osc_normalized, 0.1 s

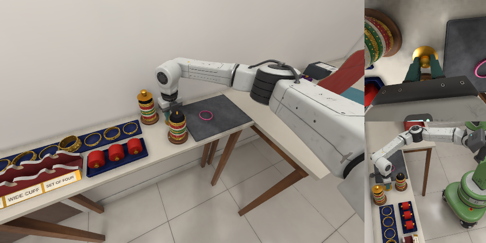R 893 -116 923, 0 0 -100, -17 -98 0, 27. Base. Camera 504 143 1377, 53 -45 -72, -64 -77 0

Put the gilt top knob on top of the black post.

[0.000, 0.000, 0.041, 0.000, 0.000, 0.000, 0.55, 0.000, 0.000, 0.000]
